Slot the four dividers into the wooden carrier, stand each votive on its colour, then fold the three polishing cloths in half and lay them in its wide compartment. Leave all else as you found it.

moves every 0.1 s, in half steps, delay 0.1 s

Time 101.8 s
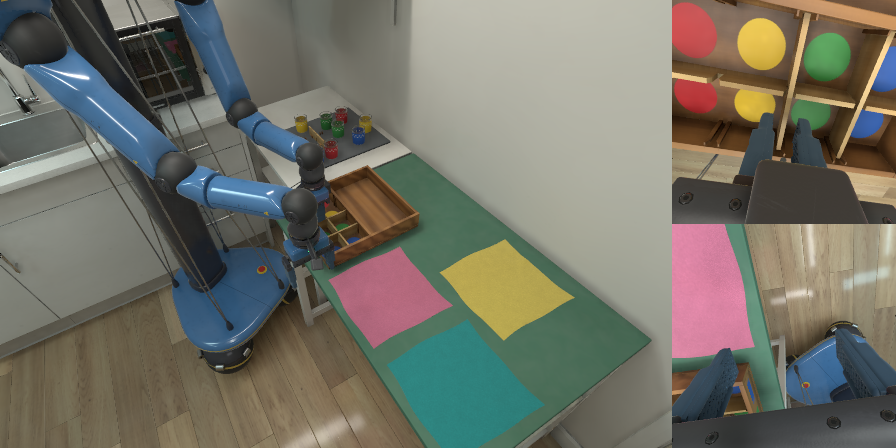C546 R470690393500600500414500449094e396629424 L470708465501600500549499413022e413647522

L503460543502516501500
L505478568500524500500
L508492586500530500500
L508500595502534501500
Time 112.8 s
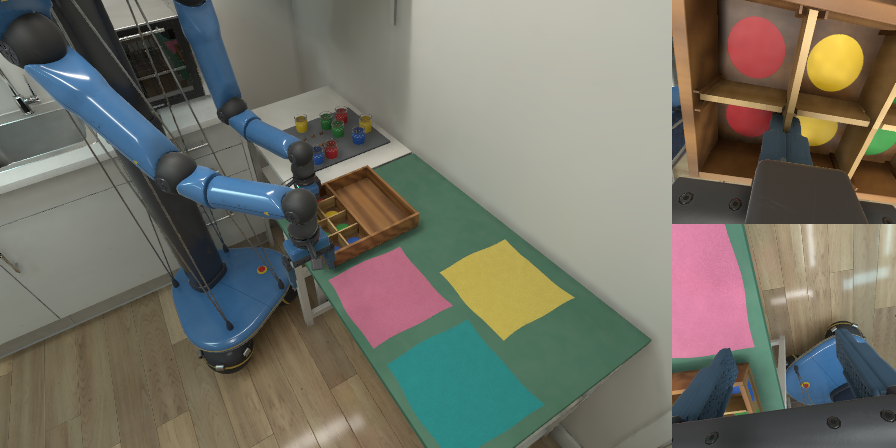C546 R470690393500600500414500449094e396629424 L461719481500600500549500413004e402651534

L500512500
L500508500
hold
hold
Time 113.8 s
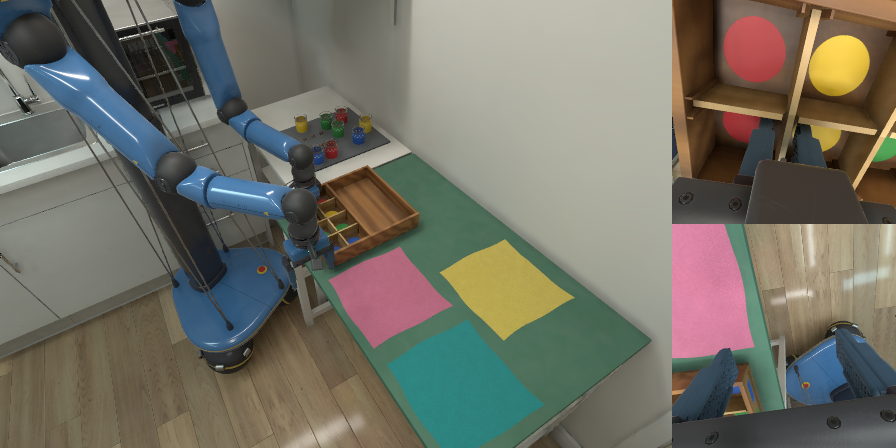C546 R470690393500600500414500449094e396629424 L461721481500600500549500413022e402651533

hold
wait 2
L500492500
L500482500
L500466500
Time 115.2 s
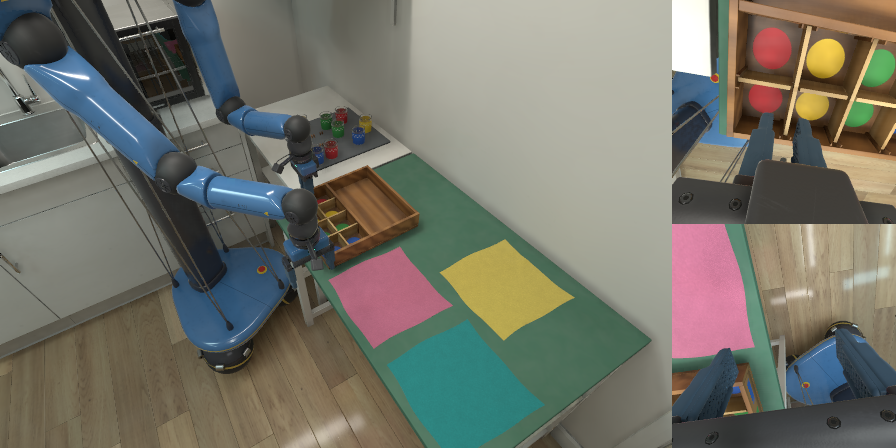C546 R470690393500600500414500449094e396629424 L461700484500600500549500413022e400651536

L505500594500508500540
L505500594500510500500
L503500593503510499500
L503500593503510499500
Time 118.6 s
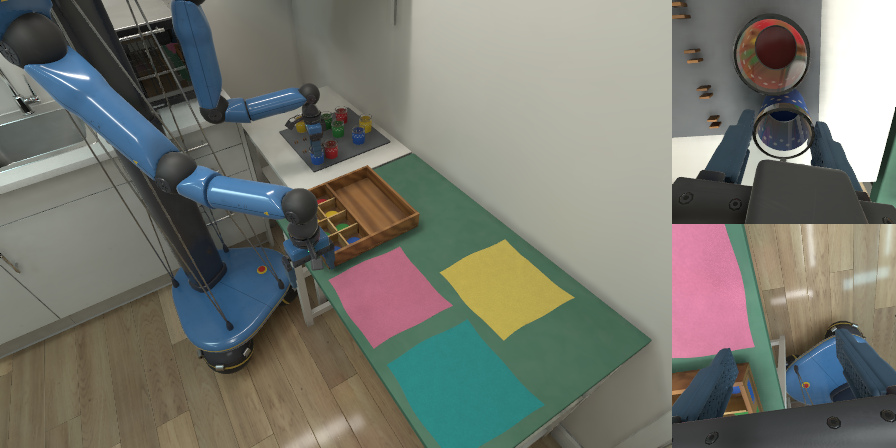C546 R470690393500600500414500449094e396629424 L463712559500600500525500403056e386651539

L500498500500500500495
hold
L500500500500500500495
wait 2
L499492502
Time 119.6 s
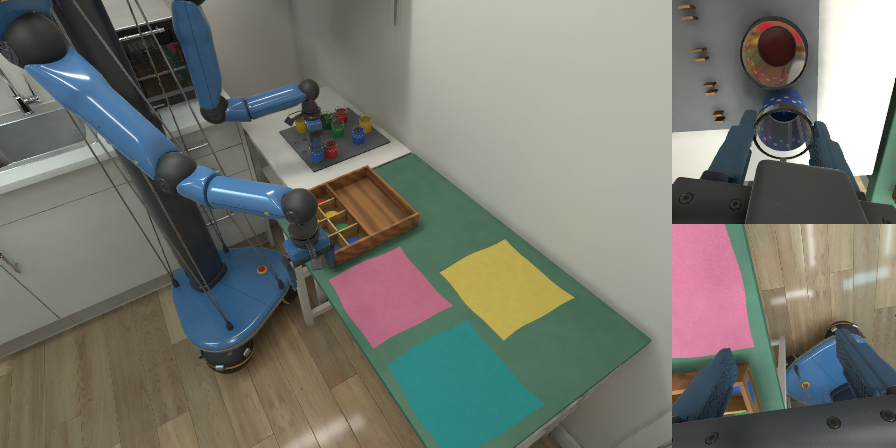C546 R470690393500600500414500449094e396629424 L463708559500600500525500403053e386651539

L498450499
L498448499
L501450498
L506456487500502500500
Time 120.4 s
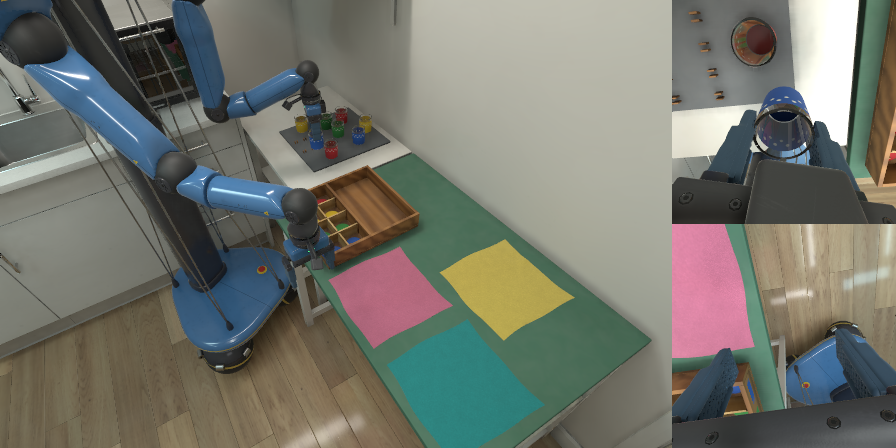C546 R470690393500600500414500449094e396629424 L466690551500600501522500402053e389651540

L523500418498510499500
L525500419498510499500
L525500419497512501500
L525500417497512501500
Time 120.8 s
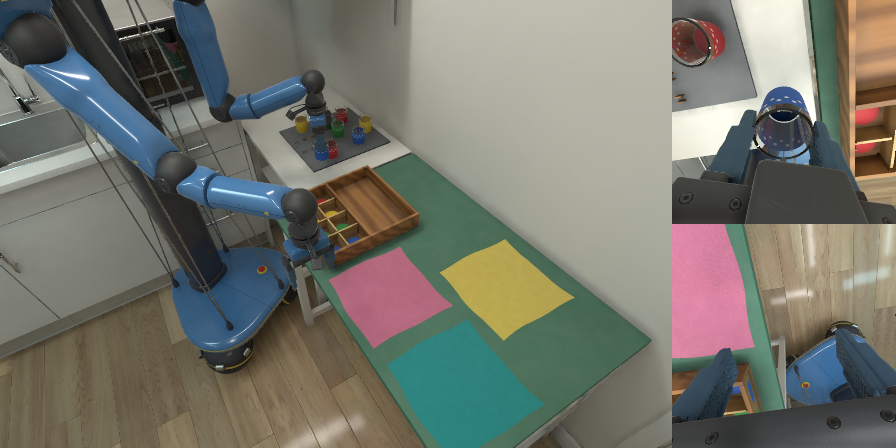C546 R470690393500600500414500449094e396629424 L471690533500600501513501401053e393652541

L524500416500510500500
L525500419500510500500
L525498419498512499500
L525498417498512499500
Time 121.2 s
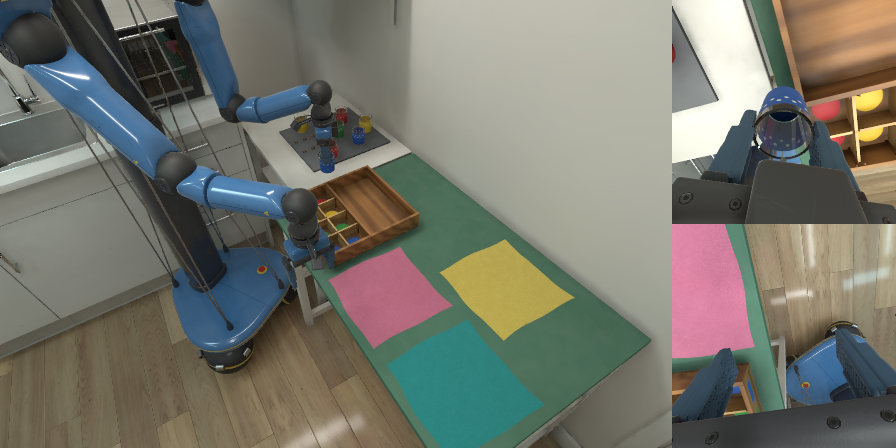C546 R470690393500600500414500448094e396629424 L477690515500600501505501400053e402651538

L525498417498512499500
L525500419498512499500
L523500418500510500500
L523498418500510500500
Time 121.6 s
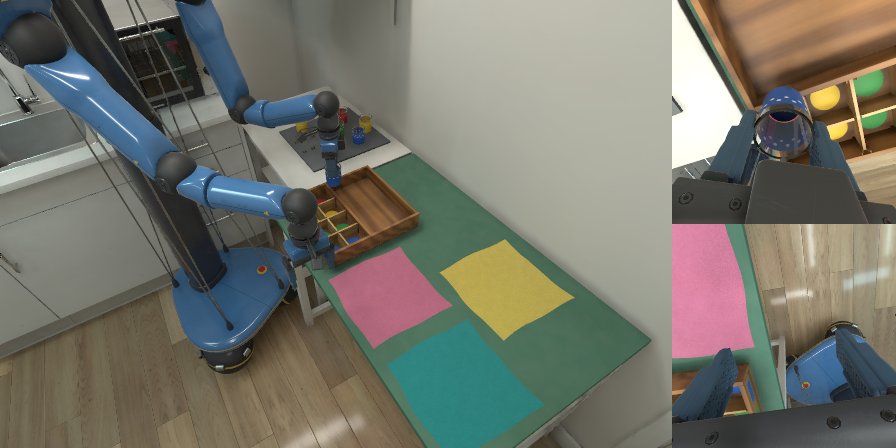C546 R470690393500600500414500449094e396629424 L483691496500600501496501400053e411649532

L525498419498512499500
L525498419498512499500
L525498419500510500500
L525498419500510500500
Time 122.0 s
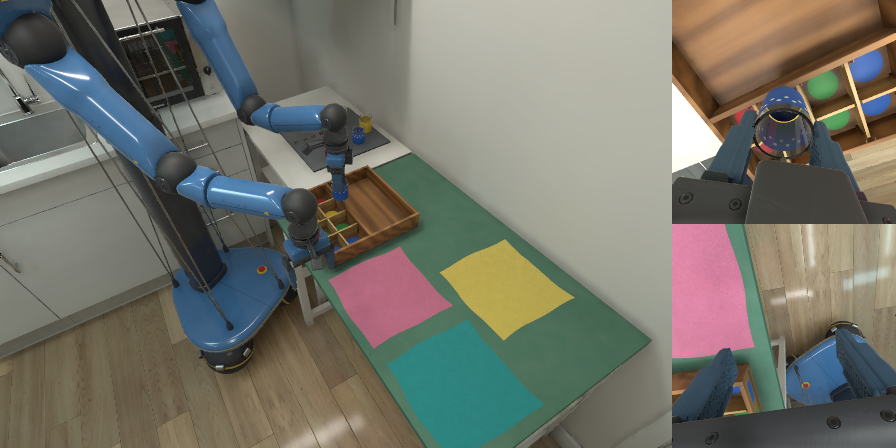C546 R470690393500600500414500449094e396629424 L487690480500600501488501401053e421645523

L523498418498512499500
L523498418498512499500
L523498423498510499500
L522498431498510499500
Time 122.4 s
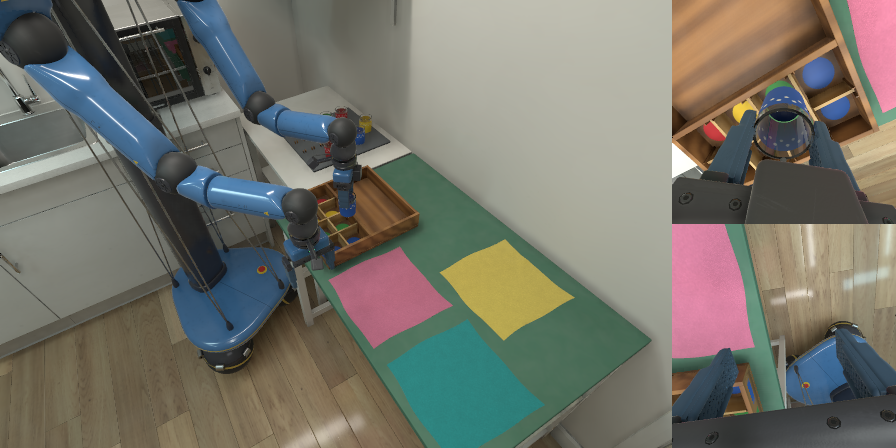C546 R470690393500600500414500449094e396629424 L493691462500600501480501402053e430638512

L517502442500508500500
L510512463500504500500
L506522481498502499500
L503524493
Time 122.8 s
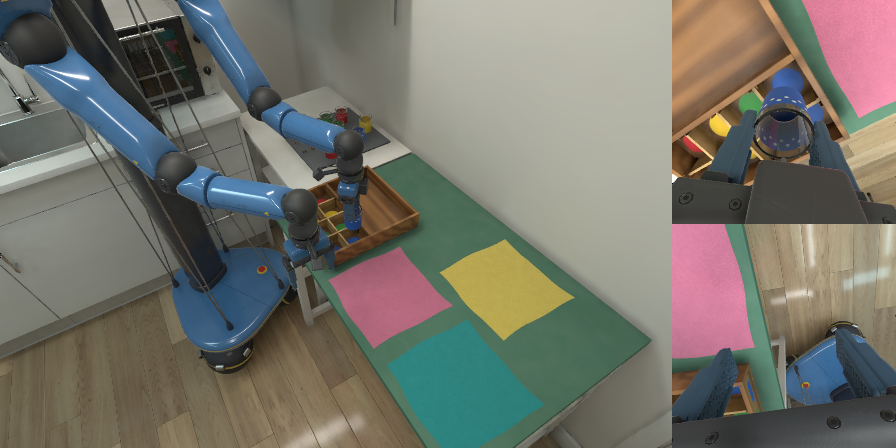C546 R470690393500600500414500449094e396629424 L497693449500600501474501403053e437631502

L500516500
L499508502
hold
hold
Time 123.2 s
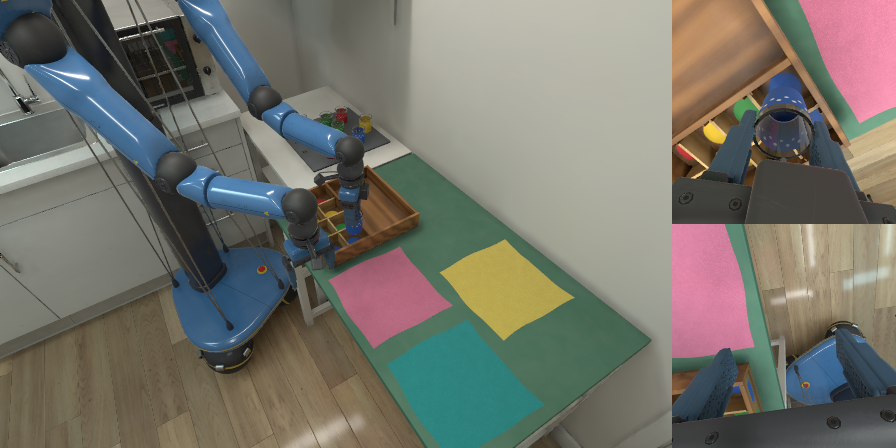C546 R470690393500600500414500448094e396629424 L497696449500600500474500403053e437630502

hold
L498506499
L498516499
L500526500
L500534500
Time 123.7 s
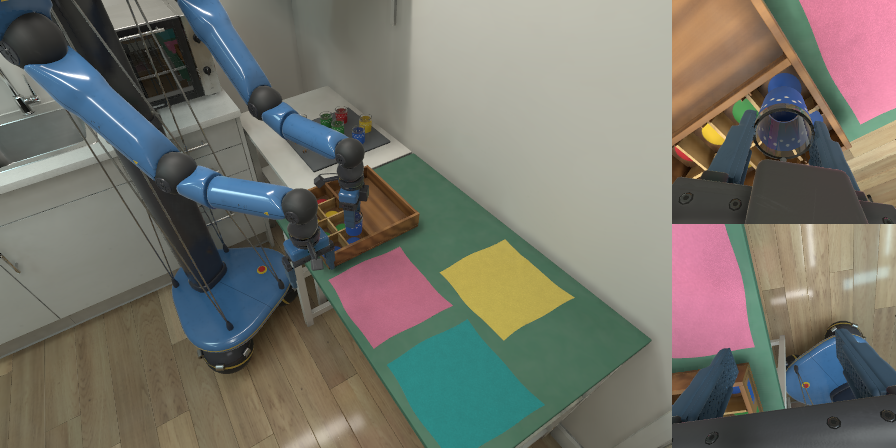C546 R470690393500600500414500449094e396629424 L497698449500600500474500403053e438630501

L500536500
L500534500
L500528500
L499522502
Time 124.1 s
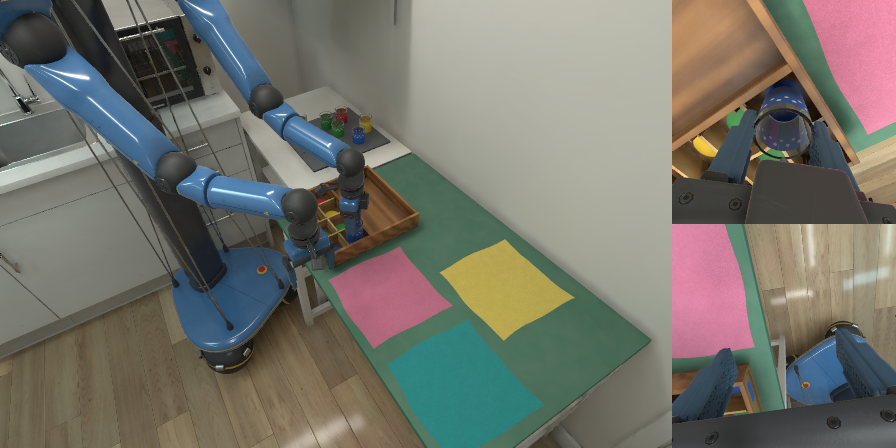C546 R470690393500600500414500449094e396629424 L497706449500600500474500403053e439628500

L499516502
L500512500
L500508500
L498508499
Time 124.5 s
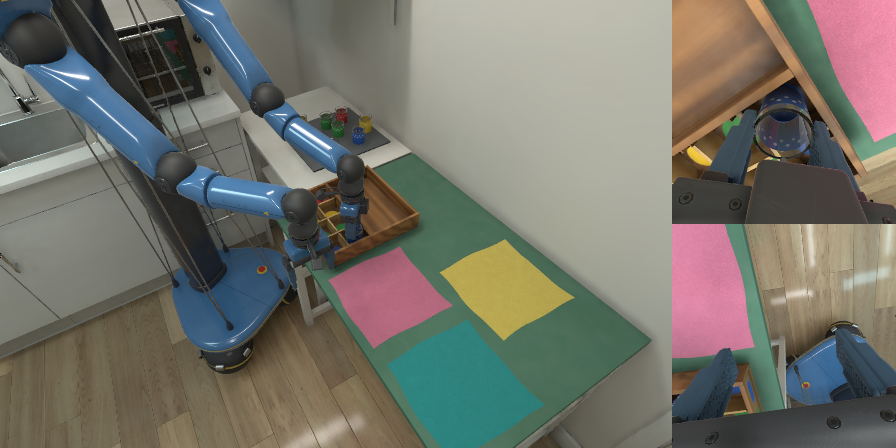C546 R470690393500600500414500449094e396629424 L497710449500600500474500403053e440627499

hold
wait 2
L500500500500500500515
hold
hold
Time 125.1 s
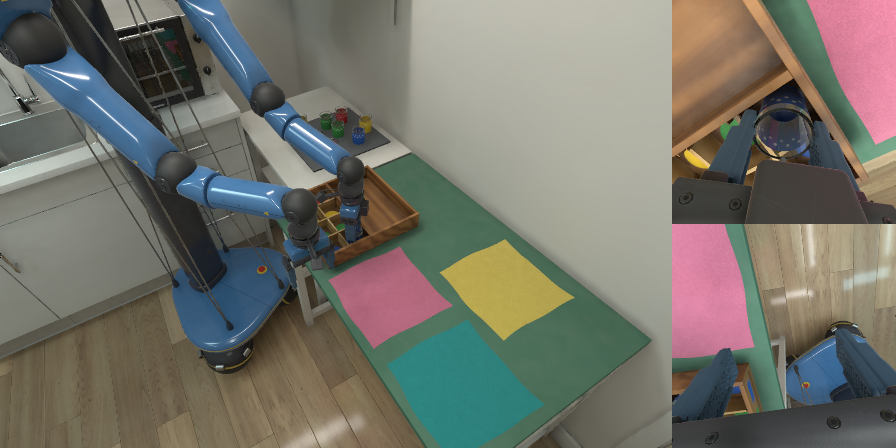C546 R470690393500600500414500449094e396629424 L497711449500600500474500403053e441626499

hold
hold
hold
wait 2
L499492502
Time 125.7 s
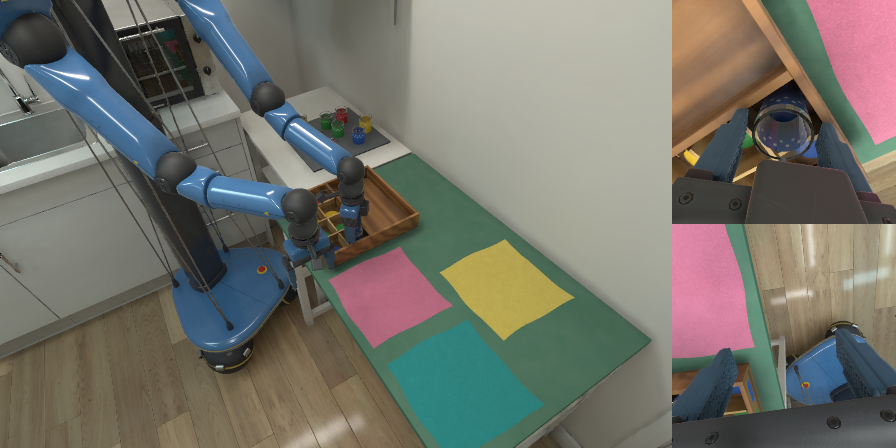C546 R470690393500600500414500449094e396629424 L497712449500600500474500404068e441626499

L499482502
L500466500
L499452502
L501450518
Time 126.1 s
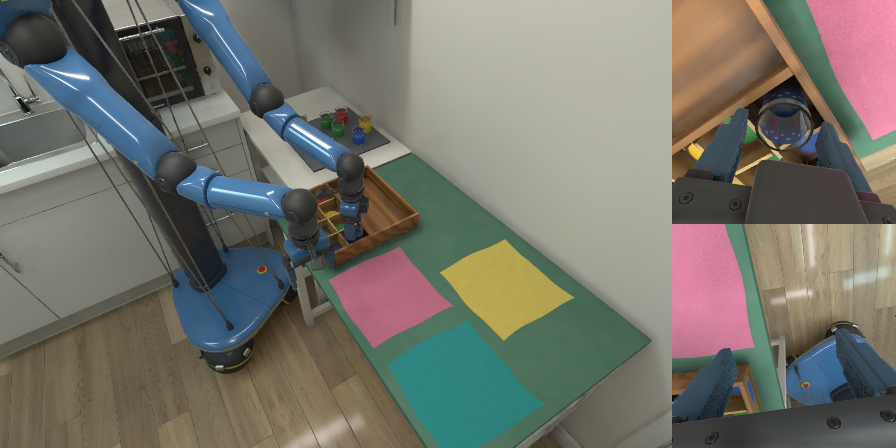C546 R470690393500600500414500449094e396629424 L497707449501600500474500403068e439628500

L502456540500500500508
L505474563
L507492584
L506500595
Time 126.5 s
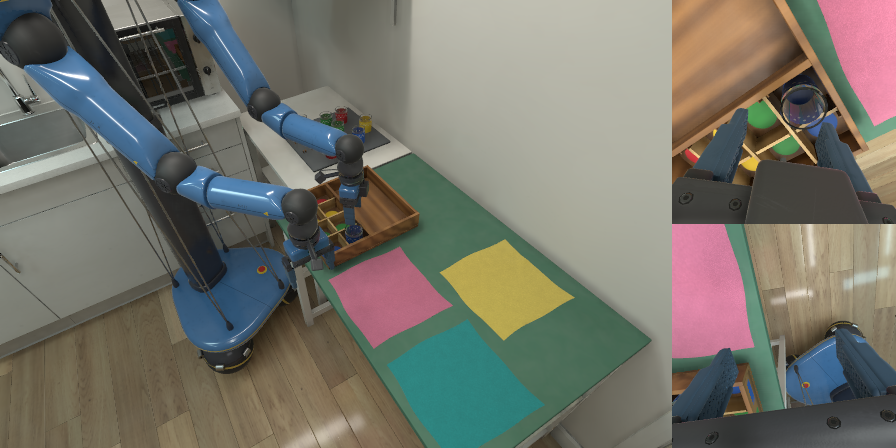C546 R470690393500600500414500449094e396629424 L498698457501600500474500403068e435634507

L506502596
L506500595
L507500593
L507500593
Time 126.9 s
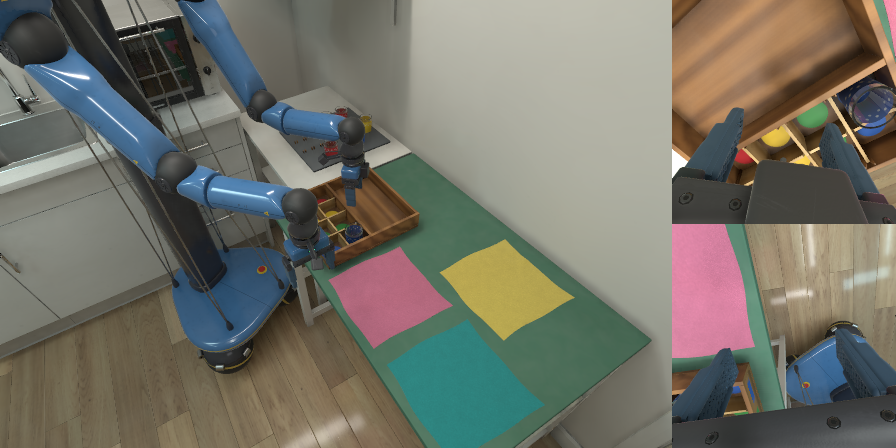C546 R470690393500600500414500448094e397629424 L499698478501600499474500403076e430641519

L506500595502500501500
L506500595
L506500595
L506500595
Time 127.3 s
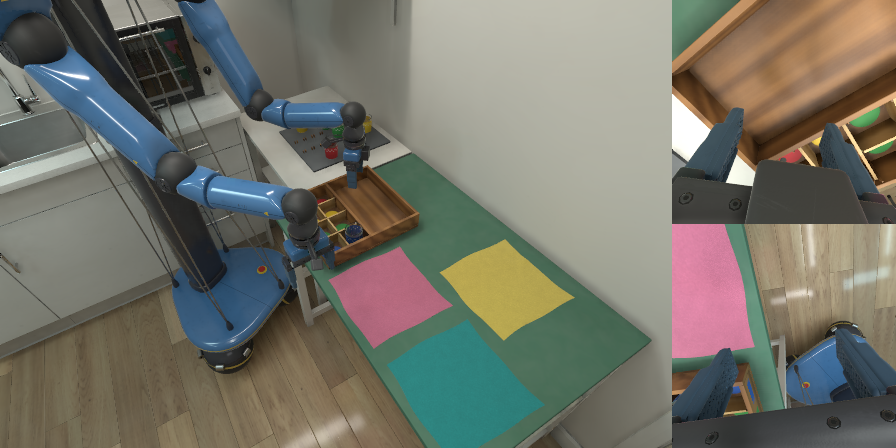C546 R470690393500600500414500449094e396629424 L500698498500600500474500404076e426645528

L506500595
L507498593
L507500593
L506500595
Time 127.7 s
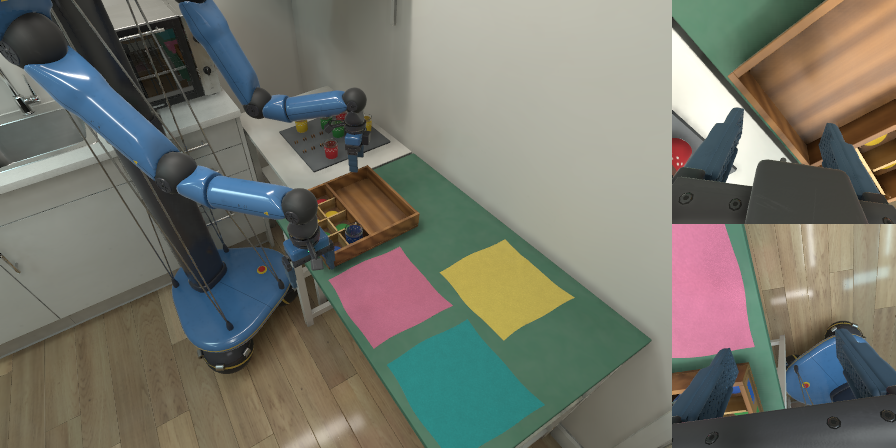C546 R470690393500600500414500449094e396629424 L502698519500600500474500404076e424646535

L506500595
L507500593
L507498593
L508498595
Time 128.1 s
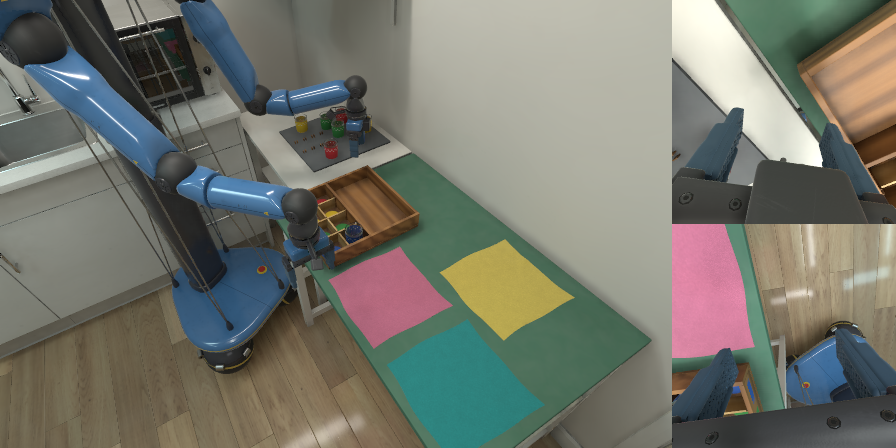C546 R470690393500600500414500449094e396629424 L503699540500600500474500404076e424646541

L508500595
L507500593
L507498593
L506498595
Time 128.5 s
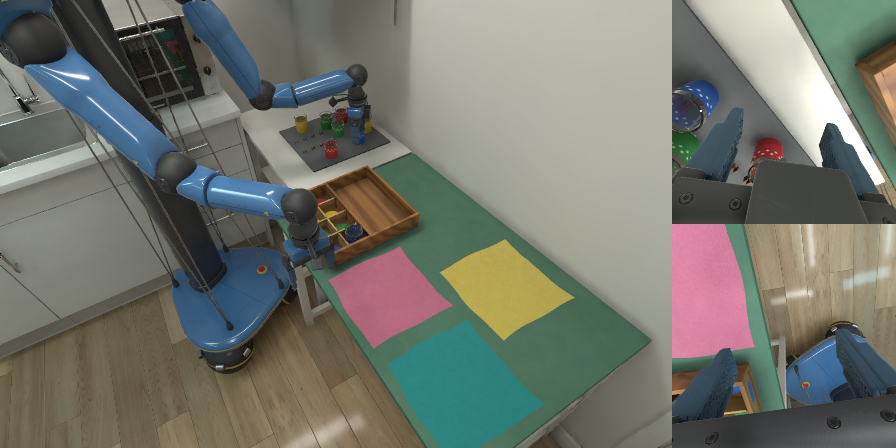C546 R470690393500600500414500449094e396629424 L505699559500600500474500404076e426645547

L505500592
L506498586
L506500577
L504510556
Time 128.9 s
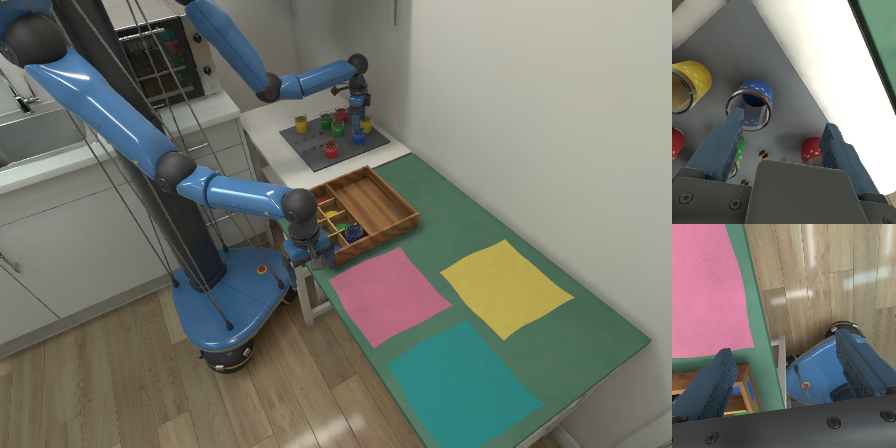C546 R470690393500600500414500449094e396629424 L506698582500600500474500404076e431642555

L502520536
L502522516
L500516504
L500508500
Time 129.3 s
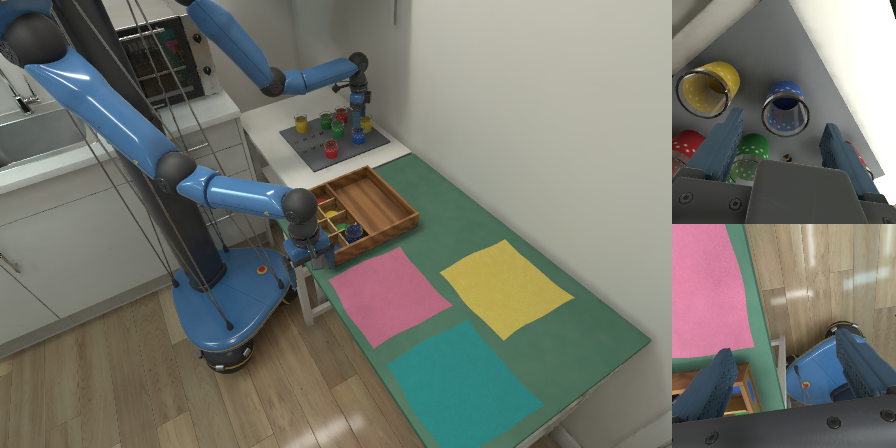C546 R470690393500600500414500449094e396629424 L507702590500600500474500403076e434640559

hold
hold
L498504499
L495512498
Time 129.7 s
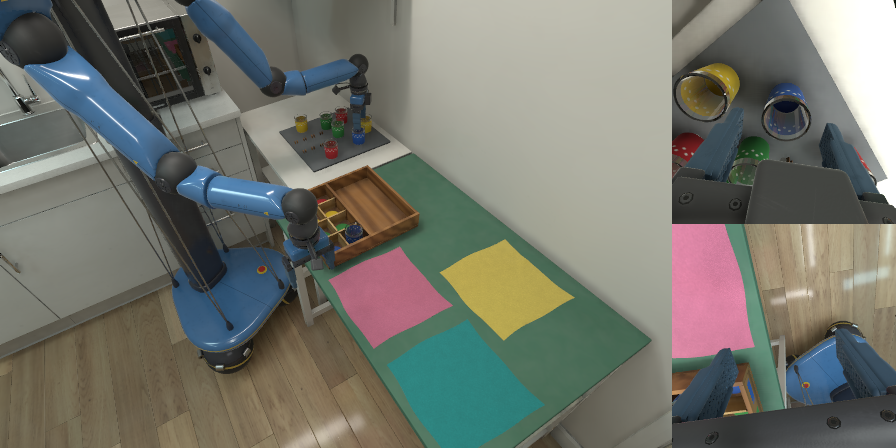C546 R470690393500600500414500449094e396629424 L507703591500600500474500404076e434640558

L493520497
L490524498
L494526499
L496526498
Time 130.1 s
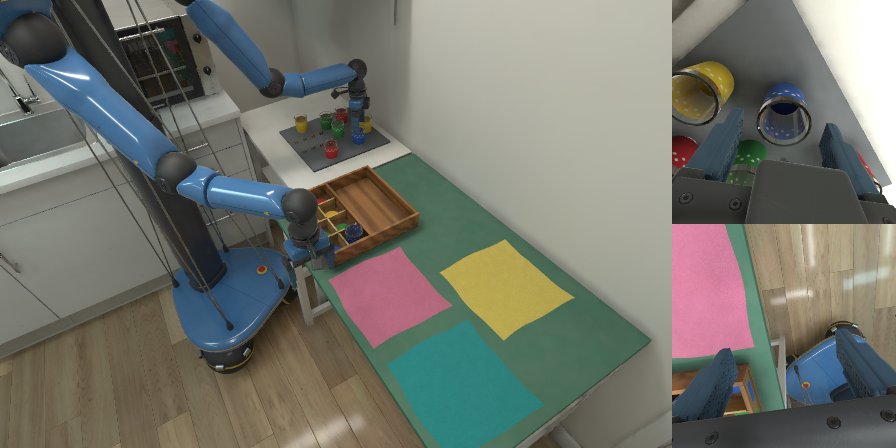C546 R470690393500600500414500449094e396629424 L505708590500600500474500404076e432641558

L500522500
L500516500
hold
hold
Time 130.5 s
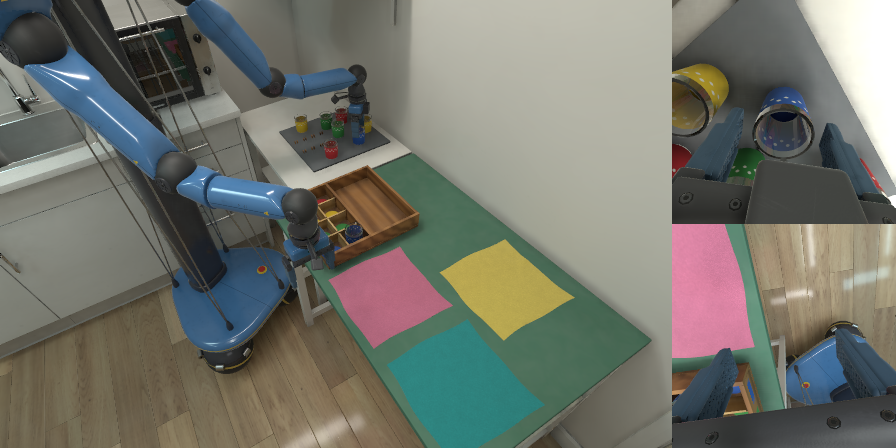C546 R470690393500600500414500449094e396629424 L505712590500600500474500404076e433641558

hold
L498500499
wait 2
L500500500500500500495
hold
